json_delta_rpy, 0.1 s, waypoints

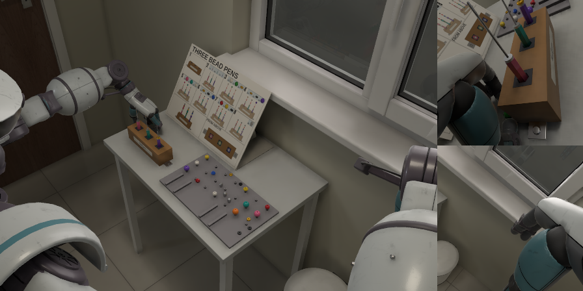R 594 -582 1175, -1 0 -100, 100 0 -1, 119, tips 21 -14 152, 30 130 154, 6 130 155. L 819 403 720, 1 -6 -100, -28 96 -6, 10, tips 24 -37 133, 26 -80 135, 9 -54 92. Base. Camera -16 -640 1823, 57 47 -67, 64 -77 0

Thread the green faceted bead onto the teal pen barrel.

{"right": {"position": {"x": -0.1, "y": -0.1, "z": -0.5}, "rotation": {"roll": 0.0, "pitch": -0.4, "yaw": 0.0}}, "left": {"position": {"x": 0.1, "y": -0.1, "z": -0.2}, "rotation": {"roll": -0.1, "pitch": -0.1, "yaw": -0.3}, "grip": 0.01, "thumb": {"thumb_x": 0.0, "thumb_y": -6.7, "thumb_z": 0.0}, "index": {"index_x": 1.0, "index_y": 4.7, "index_z": 0.0}, "middle": {"middle_x": 0.0, "middle_y": 0.0, "middle_z": -0.2}}, "base": {"forward": 0.2, "left": -1.0, "turn_left": 0.1}}
